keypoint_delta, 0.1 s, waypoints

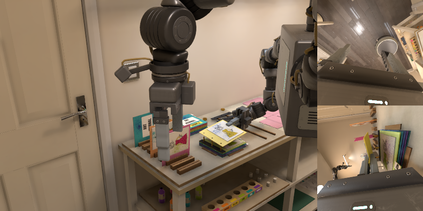R 314 642 1385, -81 12 -57, 4 99 15, 4. L 13 274 542, 0 100 0, 25 0 97, 110. Base. Camera 1521, -1 35 94, 100 4 0

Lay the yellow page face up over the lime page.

R500503498500506501500498499 L501501500 B499500500
